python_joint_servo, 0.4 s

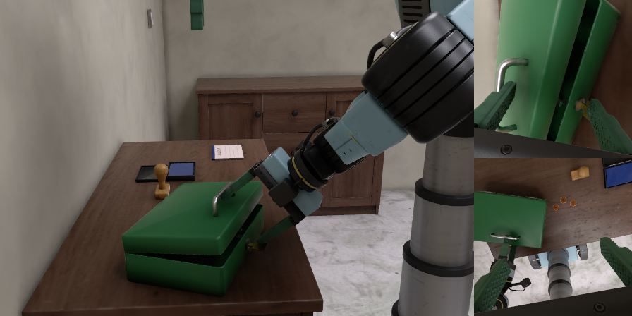R joints 106 20 -93 82 -75 95 -117, 482 -68 1244, 0 0 -100, 0 -100 0, 110. L joints 66 40 -118 119 -6 -61 9, 405 110 930, 70 -27 -67, -63 23 -75, 87. Torso joints 434. Camera 458 889 1287, -5 -95 -31, -100 5 -1
right.servo_j([1.854, 0.342, -1.615, 1.434, -1.313, 1.657, -2.043])
right.gripper.move(0.110)
left.servo_j([1.143, 0.705, -2.054, 2.085, -0.099, -1.067, 0.163])
left.gripper.move(0.087)
torso.move(0.434)

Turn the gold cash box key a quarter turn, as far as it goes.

right.servo_j([1.853, 0.342, -1.615, 1.432, -1.314, 1.657, -2.046])
left.servo_j([1.108, 0.698, -2.054, 2.068, -0.173, -1.071, 0.184])
left.gripper.move(0.088)
